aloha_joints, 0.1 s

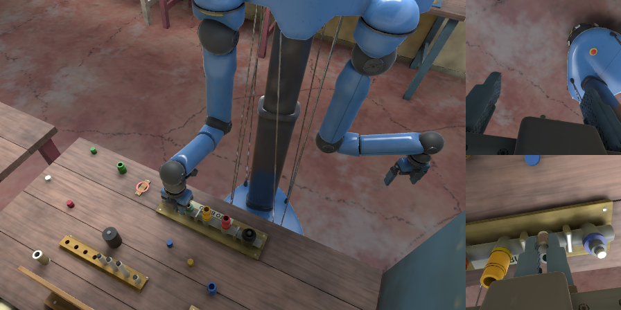R joints 14 -5 116 0 -111 0, 385 -294 128, 0 0 -100, -25 -97 0, 12. L joints 85 -9 122 0 -113 -70, 105 499 142, 0 0 -100, 26 -97 0, 94. Torso joints 835. Base. Camera 884 -41 1135, -61 -9 -79, -18 98 3
[1.484, -0.162, 2.136, 0.003, -1.971, -1.219, 1.00, 0.248, -0.090, 2.022, -0.001, -1.931, -0.001, 0.13, 0.835, 0.000, 0.000, 0.000]

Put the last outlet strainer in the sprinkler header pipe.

[1.488, -0.164, 2.139, 0.004, -1.972, -1.222, 1.00, 0.249, -0.127, 2.057, -0.001, -1.929, -0.001, 0.10, 0.835, 0.000, 0.001, 0.000]
